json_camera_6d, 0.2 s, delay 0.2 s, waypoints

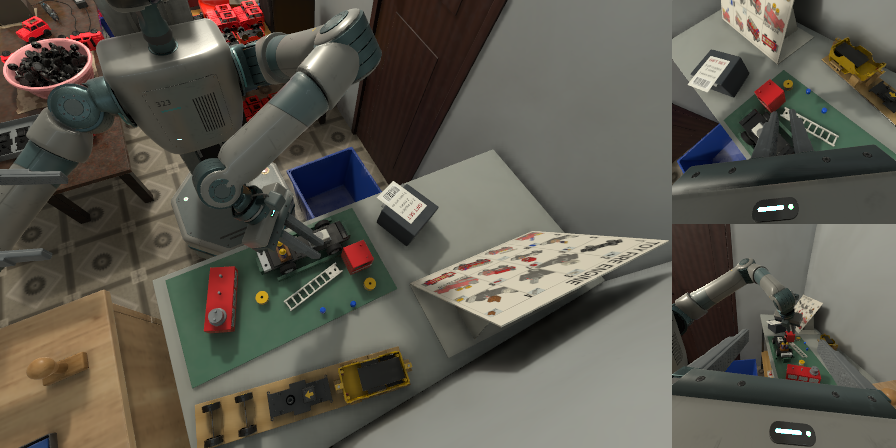R -467 -16 483, 96 -7 26, 17 90 -40, 128. L -47 54 671, 59 47 66, -21 87 -44, 20. Base. Camera 1556, 8 -44 -90
{"right": {"position": [-0.467, -0.016, 0.483], "rotation": [0.212, -0.426, -0.880, 0.170, 0.903, -0.396], "gripper": 0.128}, "left": {"position": [-0.047, 0.054, 0.671], "rotation": [0.782, -0.123, -0.611, -0.208, 0.873, -0.442], "gripper": 0.020}, "base": [0.000, 0.000, 0.000]}

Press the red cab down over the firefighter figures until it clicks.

{"right": {"position": [-0.466, -0.016, 0.484], "rotation": [0.212, -0.427, -0.879, 0.170, 0.902, -0.397], "gripper": 0.128}, "left": {"position": [-0.008, 0.059, 0.683], "rotation": [0.794, -0.352, -0.496, 0.133, 0.896, -0.424], "gripper": 0.020}, "base": [0.000, 0.000, 0.000]}
